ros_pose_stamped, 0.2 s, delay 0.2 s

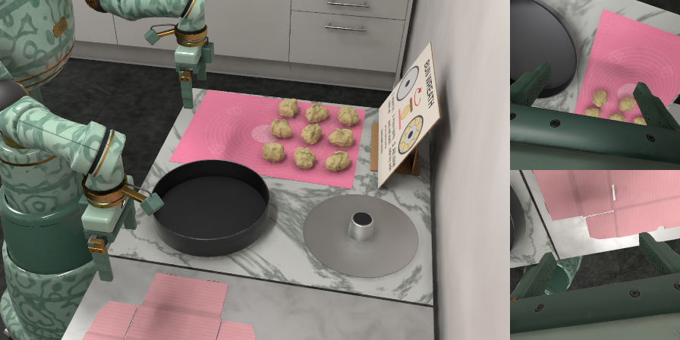R 391 -414 196, 0 0 -100, 0 -100 0, 110. L 408 56 224, 0 0 -100, 0 100 0, 110. Base. Camera 745 -1076 964, -13 76 -64, 99 17 0
right_pose: {position: {x: 0.3907, y: -0.4145, z: 0.1964}, orientation: {x: -1.000, y: 0.000, z: 0.000, w: 0.000}}
right_gripper: {position: 0.1100}
left_pose: {position: {x: 0.4080, y: 0.0562, z: 0.2240}, orientation: {x: 0.000, y: -1.000, z: 0.000, w: 0.001}}
left_gripper: {position: 0.1100}
base: {forward: 0.0000, left: 0.0000, turn_left: 0.000}

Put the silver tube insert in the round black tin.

right_pose: {position: {x: 0.3904, y: -0.4147, z: 0.1964}, orientation: {x: -1.000, y: 0.000, z: 0.000, w: 0.000}}
left_pose: {position: {x: 0.4076, y: 0.0559, z: 0.2242}, orientation: {x: 0.000, y: -1.000, z: 0.000, w: 0.001}}
base: {forward: 0.0354, left: -0.0110, turn_left: -0.076}
